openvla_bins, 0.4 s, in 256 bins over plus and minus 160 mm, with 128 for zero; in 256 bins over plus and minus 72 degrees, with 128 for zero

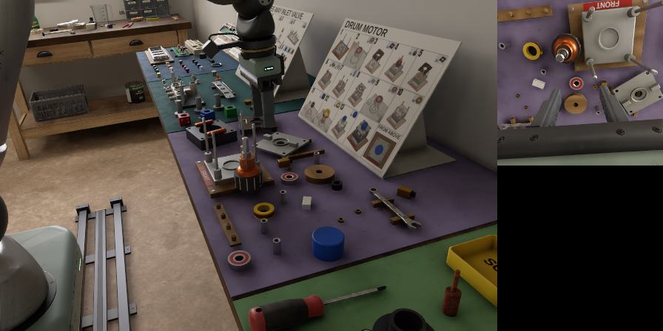R 30 -99 810, 10 88 47, -30 -42 86, 53. Camera 442, -7 -89 -46

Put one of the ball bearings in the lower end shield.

164 174 152 127 127 131 124
